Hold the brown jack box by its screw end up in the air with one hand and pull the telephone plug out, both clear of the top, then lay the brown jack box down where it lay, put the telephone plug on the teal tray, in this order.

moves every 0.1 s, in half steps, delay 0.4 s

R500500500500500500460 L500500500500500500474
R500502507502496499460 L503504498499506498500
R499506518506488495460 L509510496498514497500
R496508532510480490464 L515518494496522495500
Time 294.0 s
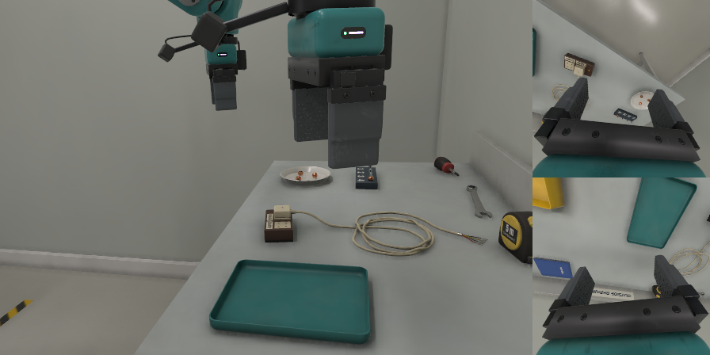C517 R512521340500600500482500598094 L478524454501600500482500598094

R495510544513476488500 L520524490494530495500
R494512549513472488500 L522526489492534493500
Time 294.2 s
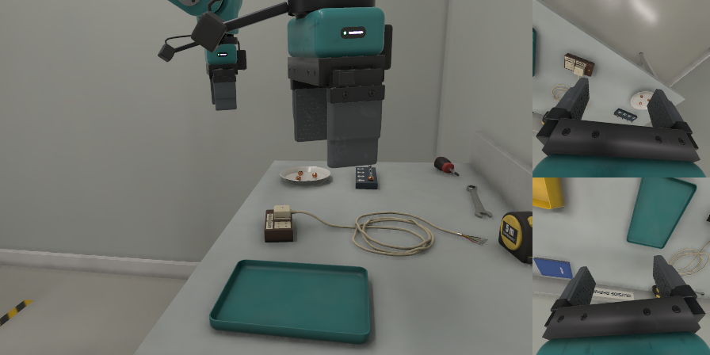C517 R512521340500600500481500598086 L478524453501600500482500598087

R495512551513470488500 L522526486494534492500
R495512551515470487500 L522526486493534490500
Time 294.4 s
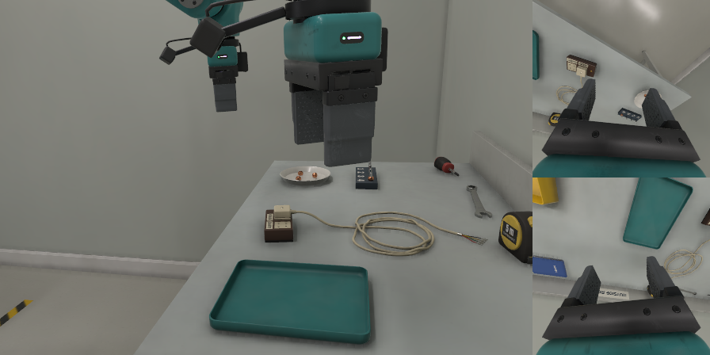C517 R512522343503600503475497597068 L479525453502600499489502599069

R494512549518470487500 L522528486491534491500
R493510552516470488500 L522526489492536493500
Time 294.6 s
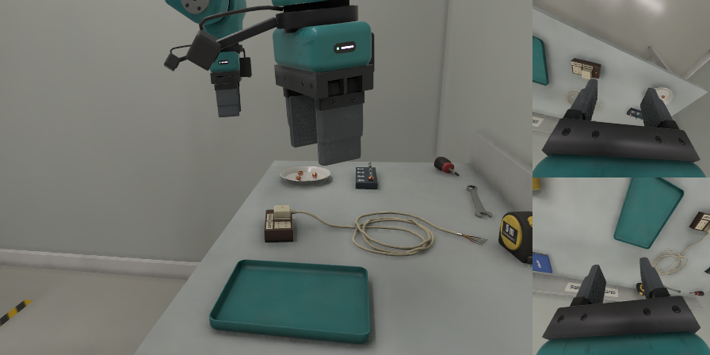C517 R511523348507599509466494594050 L482528452504600496501504600068

R493512552515470487500 L523526488494536492500
R492512550515470487500 L523526488494534492500
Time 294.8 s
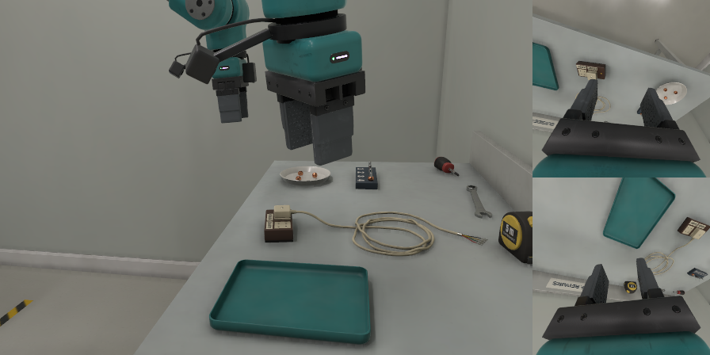C517 R511524353510598515455491589046 L484531450506600493515506599068

R494512549515470487500 L522526486492534493500
R492512550516472488500 L521526487492534493500
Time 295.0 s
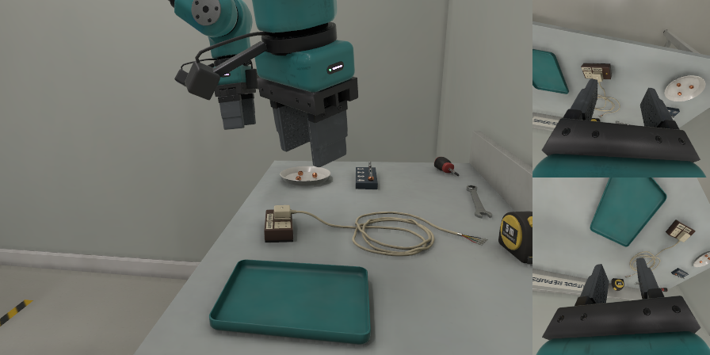C517 R510526359513597523444488582046 L486534449508599488528509596068

R492512550516472488500 L521526487493534490500
R493512552515470487500 L522526486493534490500
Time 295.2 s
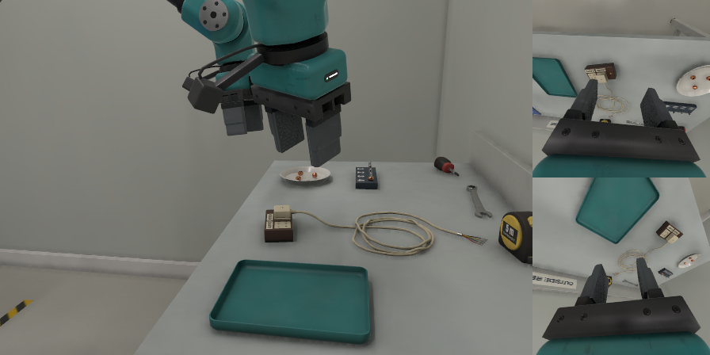C517 R509527365515594529434487574046 L489537447509598485541510590068

R492510550515470487500 L521526487492534493500
R492510550516470488500 L521528487492536493500
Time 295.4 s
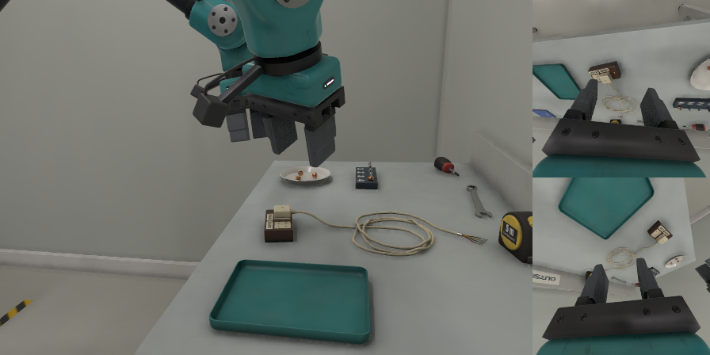C517 R509528370516592536426487566046 L491540446510598481553511584068

R491512549516470488500 L519526489494534492500
R491512549515470487500 L516526488494534492500
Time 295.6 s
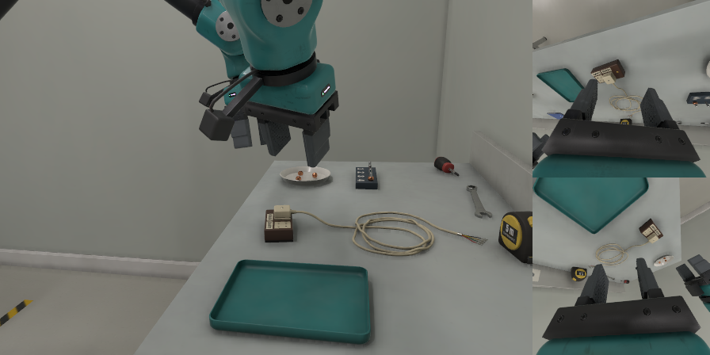C517 R508530376516589543418487556046 L494543445510597477564511576068

R491510549515470487500 L515528487492534493500
R491512551516470488500 L514528485491536491500
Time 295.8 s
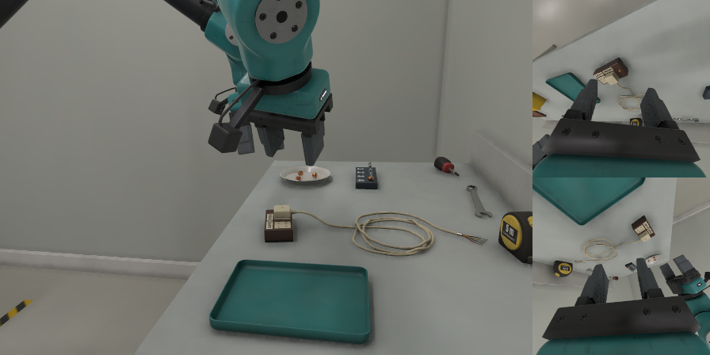C517 R507531382515585550412488546046 L496546443510596473574511566068

R491510549516470488500 L511528485491536491500
R493508542515474489500 L509528486494534492500
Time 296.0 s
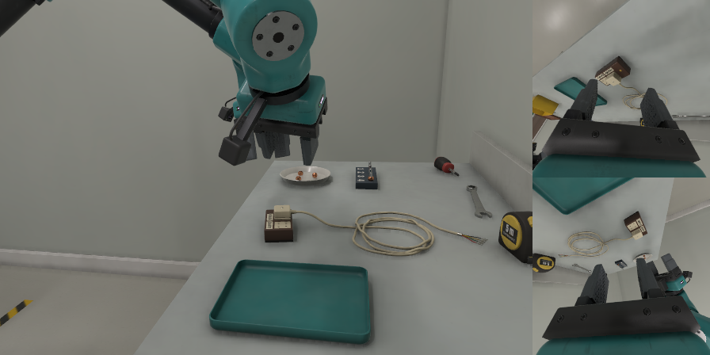C517 R506532387513581557407490535046 L498548442509595470583510555068

R494506532511480492500 L507528485494534492500
R494504519506488495500 L507528485492534493500
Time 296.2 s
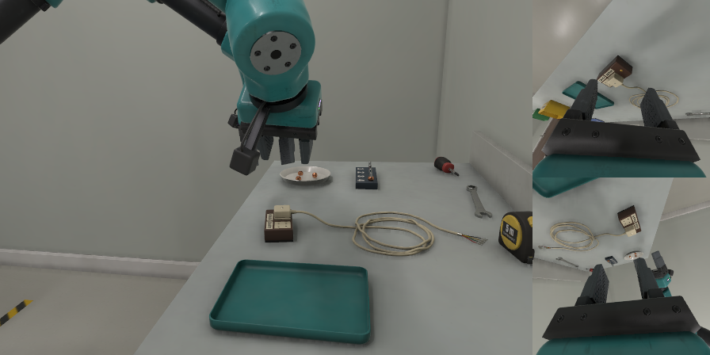C517 R505533393510578562403494523046 L500552440507594466590509543068

R498502507 L507530485492534493500
L502526486494530492500
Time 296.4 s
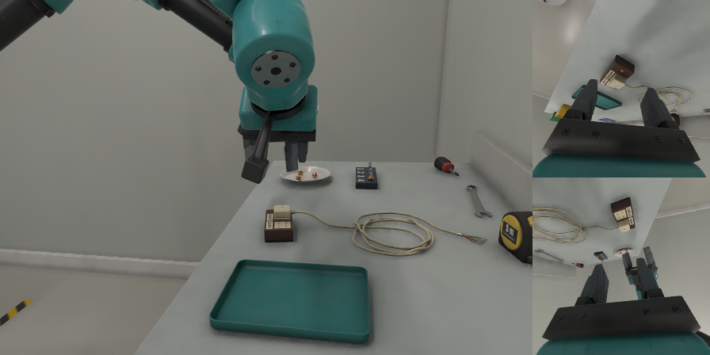C517 R504534398506574568401497512046 L501555439505593463595507530068

R502500499500500500500 L503518490495522494500
L501510494498514497500
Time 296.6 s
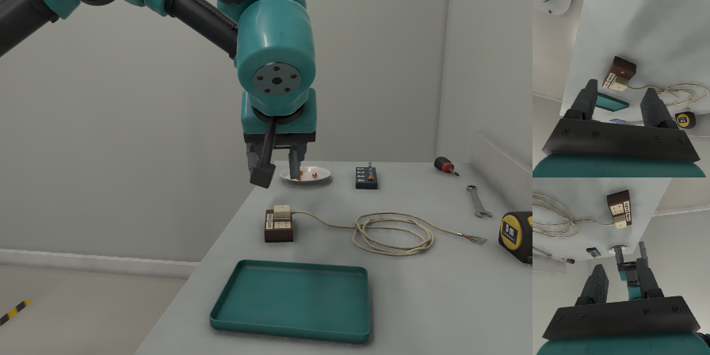C517 R503535401503571570400499505046 L502558437503592460598505517068

R500500500
hold
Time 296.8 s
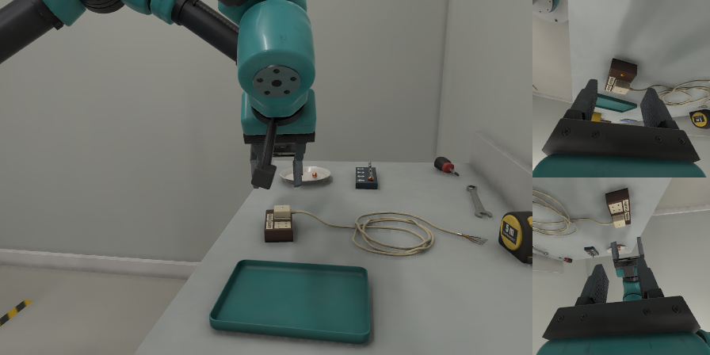C517 R503535402503571571400500505046 L503561435500591458600502504068

hold
hold
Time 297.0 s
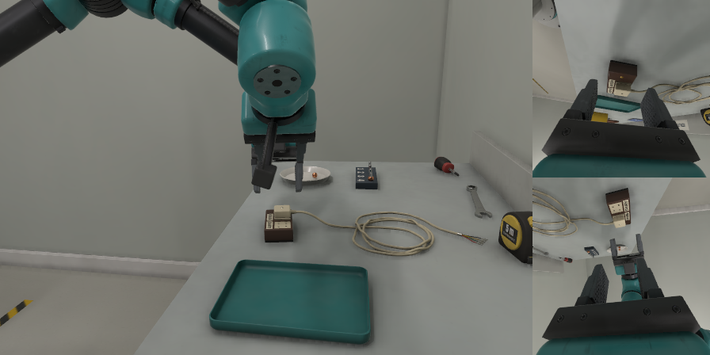C517 R503535402503571571400500505046 L503563434499590456600500497068

L501516494
L500532490
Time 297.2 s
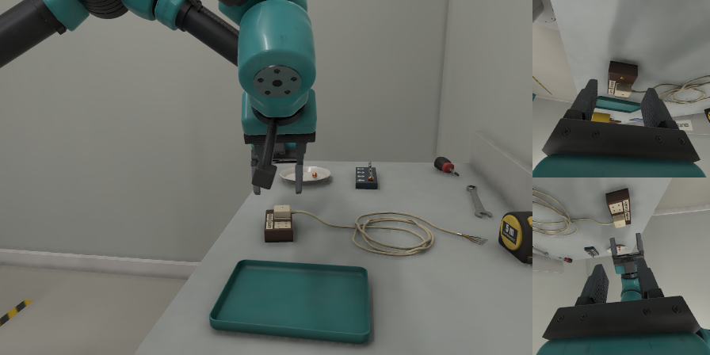C517 R503535402503571571400500505046 L503563434498590456600500496068

L499542486498498501500
L499546486
L499536488
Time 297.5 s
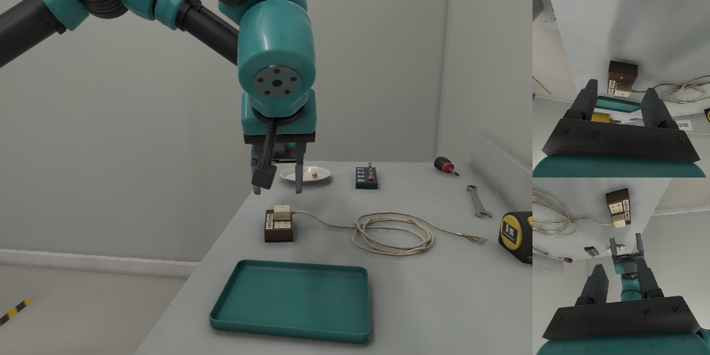C517 R503535402503571571400500505046 L503563434499590456600500496068

L500522493
hold
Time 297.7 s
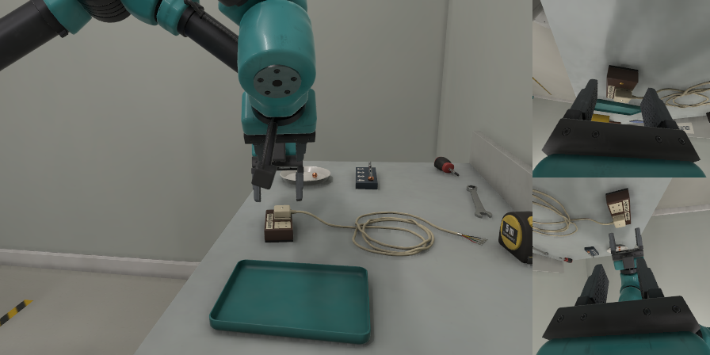C517 R503535402503571571400500505046 L503568433498590456600500496068

L500502500
hold
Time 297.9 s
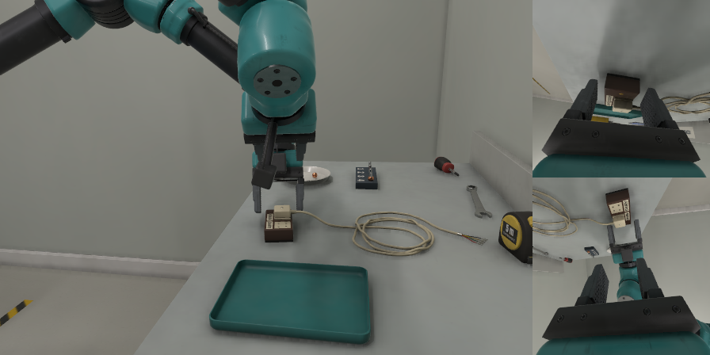C517 R503535402503571571400500505046 L503573431498590456600500497068

hold
L500500500500500500460
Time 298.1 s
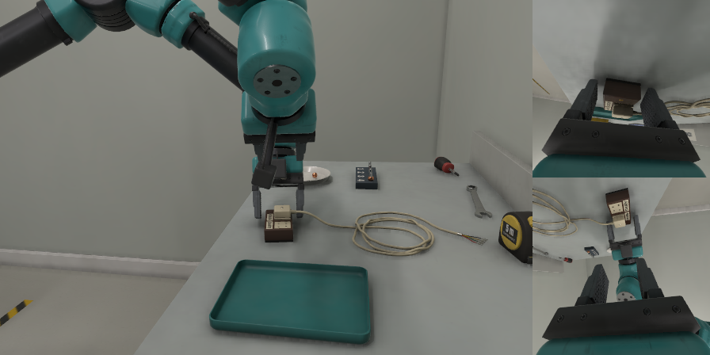C517 R503535402503571571400500505046 L503575430498590456600500497068

L500500500500500500460
L500500500500500500460
L500500500500500500460
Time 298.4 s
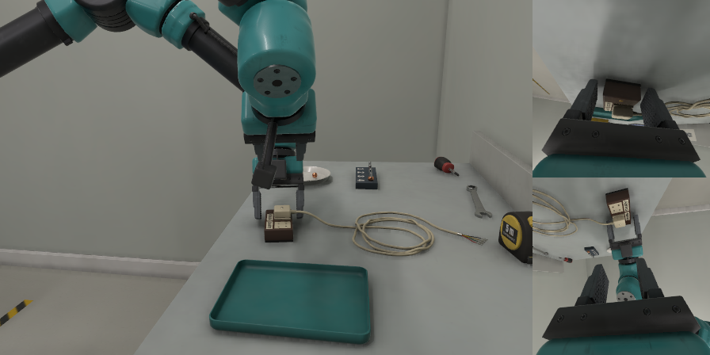C517 R503535402503571571400500505046 L503574430498590456600500497068

L500500500500500500490
L500500500500500500490
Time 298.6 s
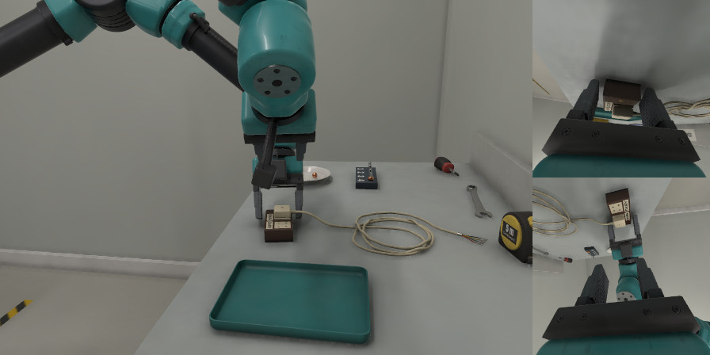C517 R503535402503571571400500505046 L503574430498590456600500497059

L500500500500500500490
hold
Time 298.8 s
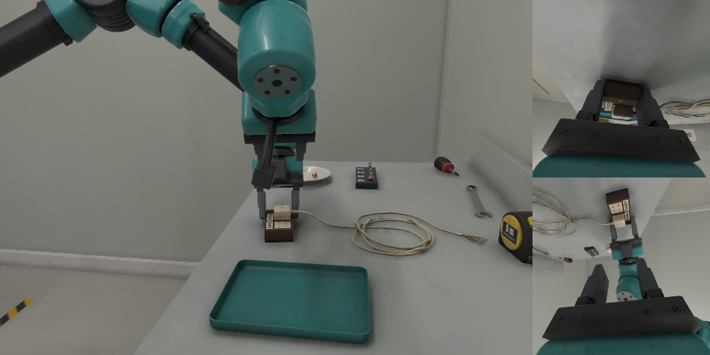C517 R503535402503571571400500505046 L503574430498590456600500497050

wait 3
R501502512 L500484500
R500506524 L500466500
R502508536 L501448502
R503508545500498500500 L501438502
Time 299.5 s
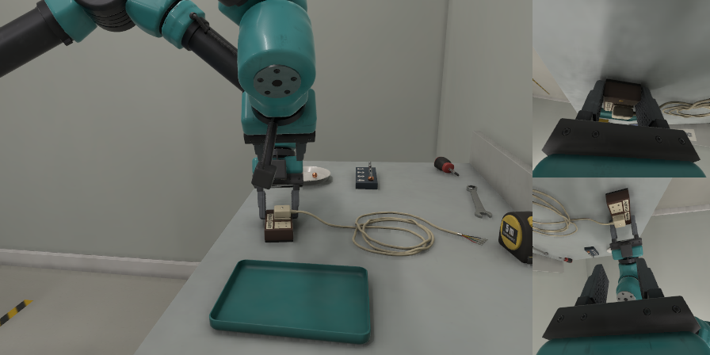C517 R503535402503571571400500505046 L503574430498590456600500497050

R501508549 L501432502
R501508546 L502434499
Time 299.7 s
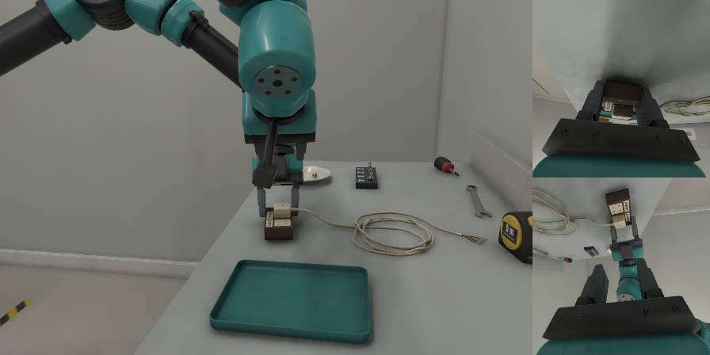C517 R503535403503571571400500505046 L503572430498590456600500497050

R503508538 L502446499
R502506526 L500462500
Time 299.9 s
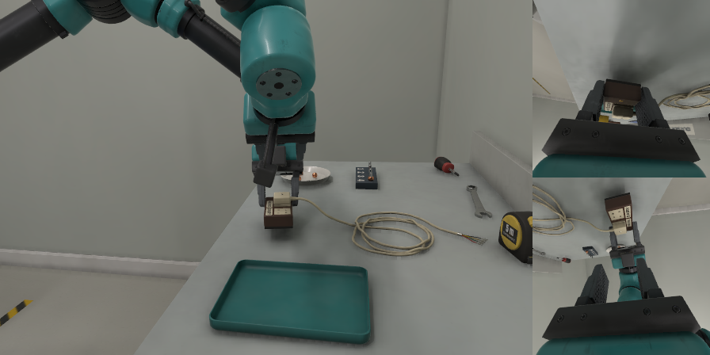C517 R503536408503571571400500504046 L503566431498590456600500497050

R499504513 L500482500
R501498504
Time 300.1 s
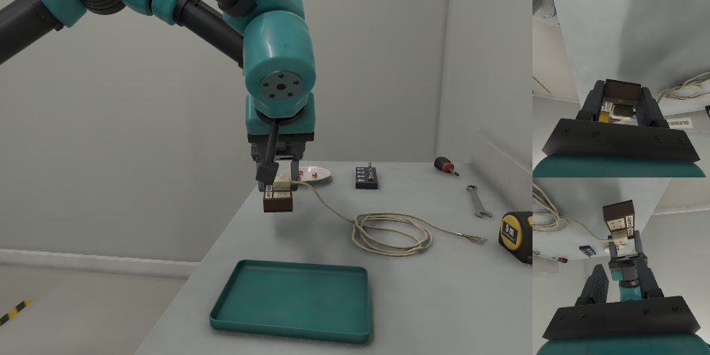C517 R504537413502571571400500504046 L503559431498590456600500497050

L500500500
R500500500
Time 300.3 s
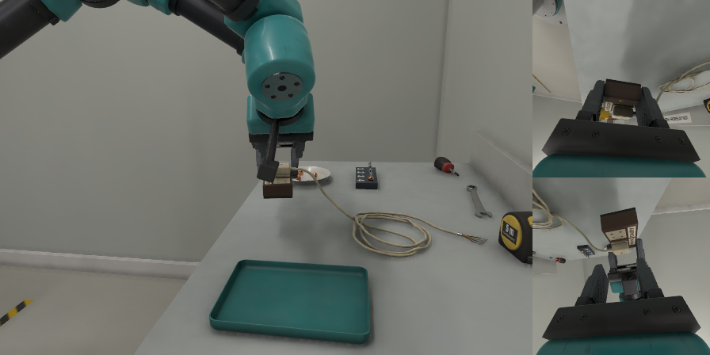C517 R504538417502571571400500504046 L503553431498590456600500497050

hold
hold
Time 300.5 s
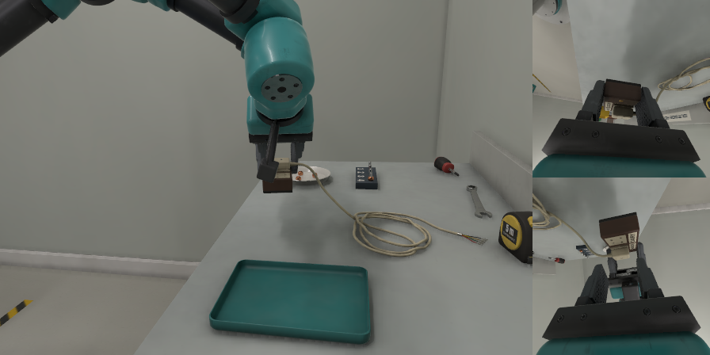C517 R504538418502571571400500504046 L503552431498590456600500497050

R499506506
R500512510
R500518517
R500522520
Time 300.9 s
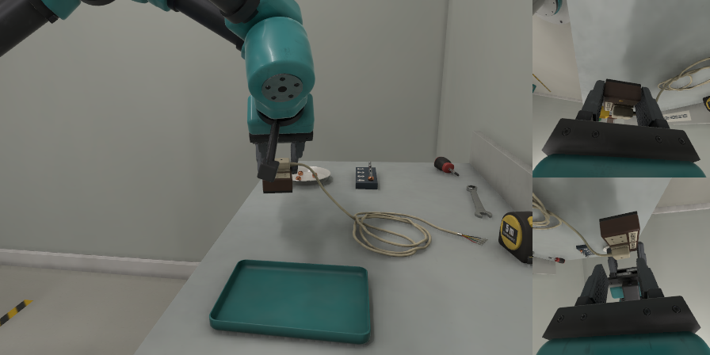C517 R504538418502571571400500504046 L503552431498590456600500497050

R500522520
R501516514
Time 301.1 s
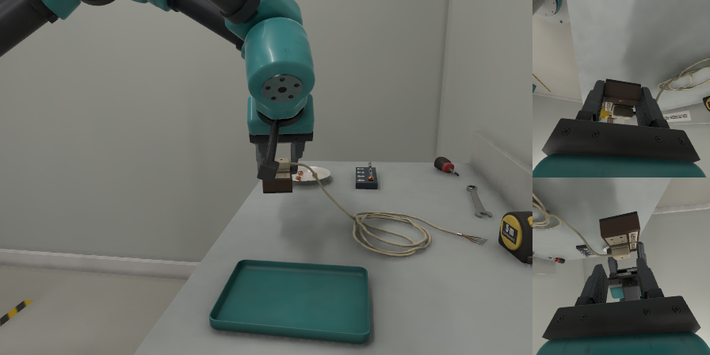C517 R504539418502571571400500504046 L503552431498590456600500497050

R499514513
R499510508
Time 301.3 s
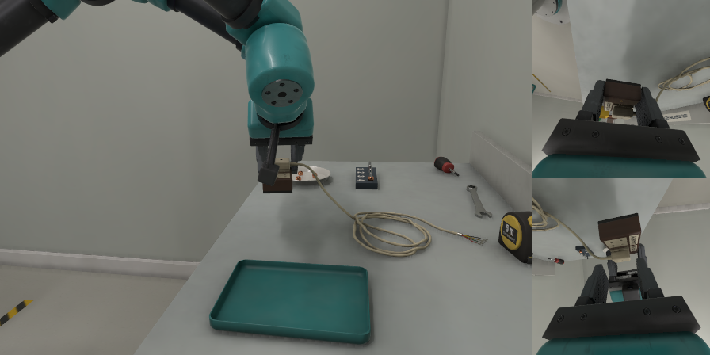C517 R504541420502571571400500504046 L503552431498590456600500497050

R500504503
hold
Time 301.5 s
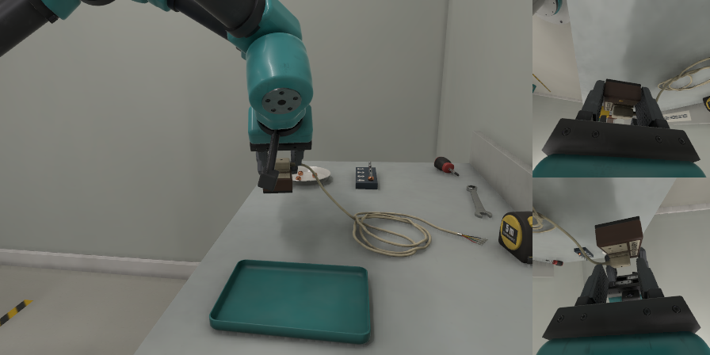C517 R504543422502571571400500504046 L503552431498590456600500497050

hold
R500500500500500500460
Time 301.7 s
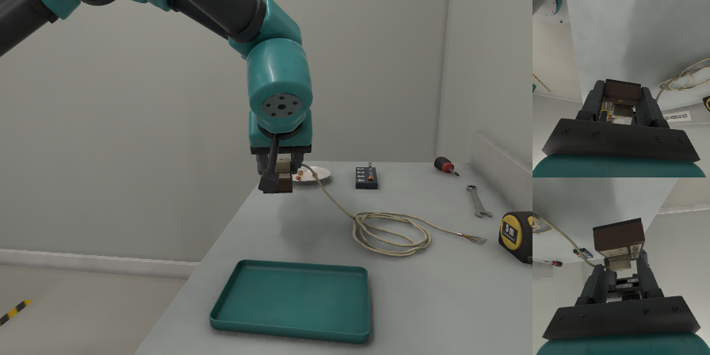C517 R504545424502571571400500504046 L503552431498590456600500497050

R500500500500500500460
R500500500500500500460
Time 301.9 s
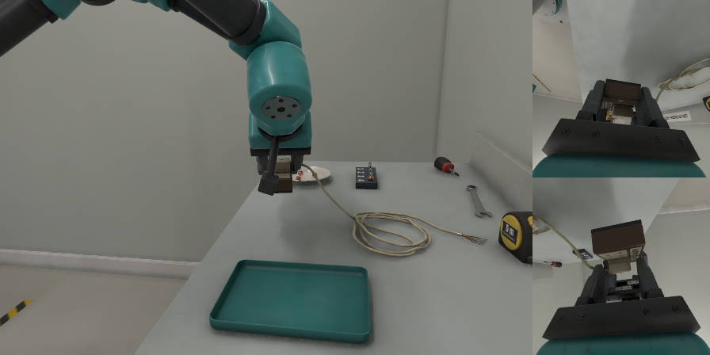C517 R504545424502571571400500504046 L503552431498590456600500497050

R500500500500500500466
hold
hold
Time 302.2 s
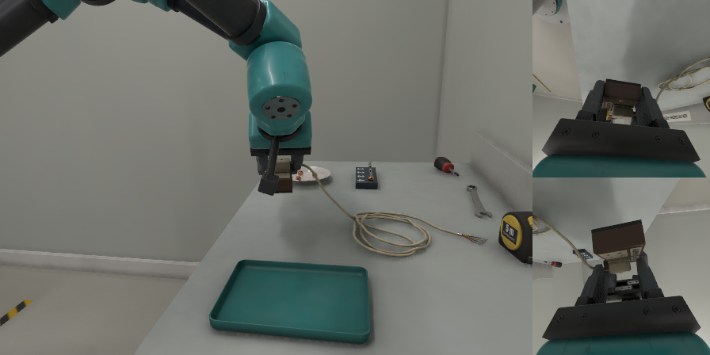C517 R504545424502571571400500504042 L503552431498590456600500497050

hold
hold
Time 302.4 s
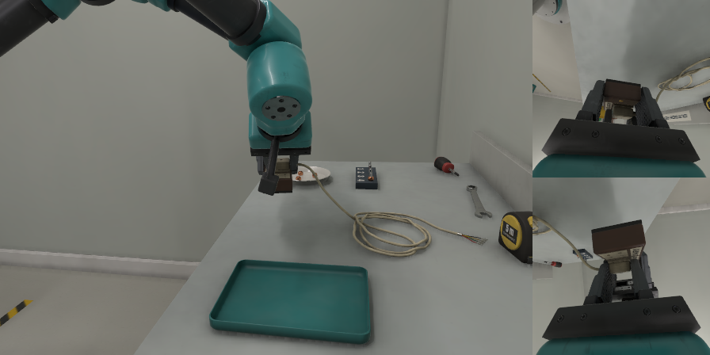C517 R504545424502571571400500504029 L503552431498590456600500497050

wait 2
R500496500
R500492500
R500488500
R500486500 L500502500
R500484500
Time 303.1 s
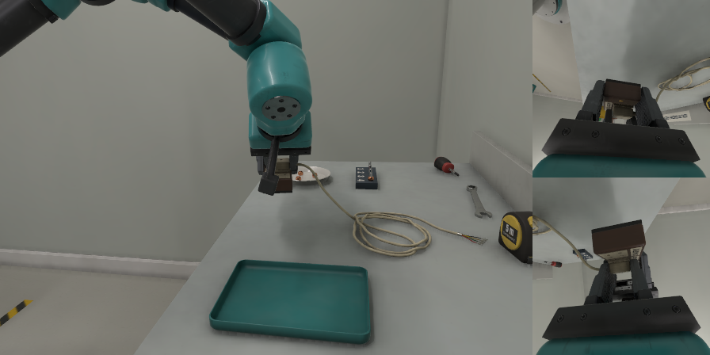C517 R504545424502571571400500504029 L503552431498590456600500497050

R500482500
R500480500
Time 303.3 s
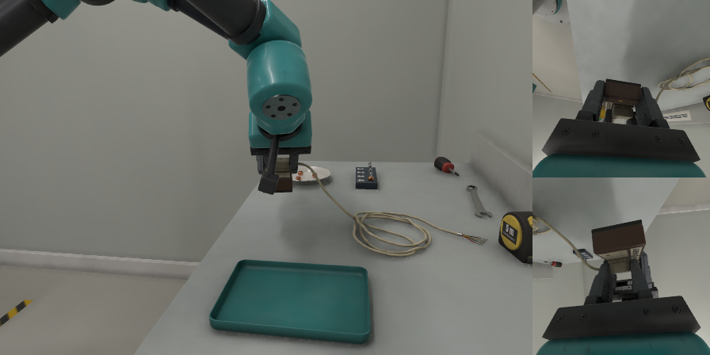C517 R504545424503571571400500504029 L503552431498590455600500497050

R500478500
R499484498
